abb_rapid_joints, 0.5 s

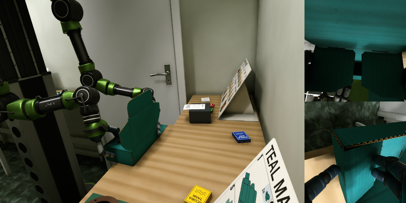R joints -22 -7 104 -21 -90 -63, 455 -79 860, 28 38 -88, -3 92 39, 51, tips 0 -34 145, 12 35 147, -12 33 146. L joints 13 1 73 70 -60 152, 486 111 833, -8 -84 -54, 100 -10 0, 126, tips 0 84 140, 12 -74 147, -12 -76 145. Torso joints 717. Base. Camera 894 -593 1247, -41 86 -31, 91 39 -13
T_ROB_R: MoveAbsJ [-21.5,-7.5,104.2,-21.5,-90.1,-62.8], vmax, fine, tool0;
T_ROB_R: g_MoveTo 50.9;
T_ROB_R: Set_thumb [0.0,-34.1,145.2];
T_ROB_R: Set_index [11.5,35.3,146.5];
T_ROB_R: Set_middle [-11.5,32.7,146.2];
T_ROB_L: MoveAbsJ [13.3,0.8,73.3,70.5,-60.0,152.5], vmax, fine, tool0;
T_ROB_L: g_MoveTo 126.1;
T_ROB_L: Set_thumb [0.0,84.3,140.4];
T_ROB_L: Set_index [11.5,-73.9,146.6];
T_ROB_L: Set_middle [-11.5,-76.3,145.5];
Set_torso [717.4];
Set_base [0.0,0.0,0.0];

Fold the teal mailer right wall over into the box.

T_ROB_R: MoveAbsJ [-28.3,-4.2,98.0,-33.1,-96.0,-55.6], vmax, fine, tool0;
T_ROB_R: g_MoveTo 43.5;
T_ROB_R: Set_thumb [0.0,-29.6,144.5];
T_ROB_R: Set_index [11.5,30.6,145.9];
T_ROB_R: Set_middle [-11.5,30.4,145.7];
T_ROB_L: Set_thumb [0.0,82.9,141.9];
T_ROB_L: Set_index [11.5,-73.5,146.8];
T_ROB_L: Set_middle [-11.5,-74.1,146.3];
Set_base [0.0,-0.1,0.0];
